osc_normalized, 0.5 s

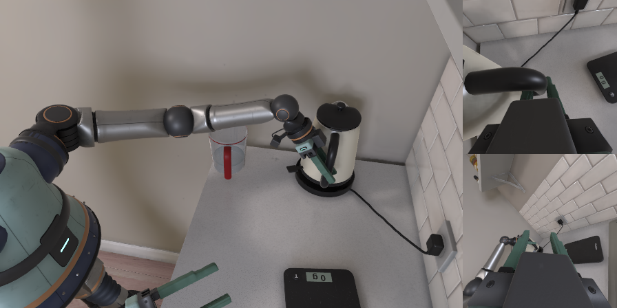R 513 -104 287, 80 60 8, 47 -53 -71, 44. L 726 327 139, 61 -13 -78, -13 -99 6, 23. Camera 598 -391 849, -14 72 -68, 98 18 -2

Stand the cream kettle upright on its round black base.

[0.000, 0.000, 0.000, 0.000, 0.000, 0.000, -0.11, 0.042, 0.030, -0.091, 0.013, -0.029, 0.107, 1.00]
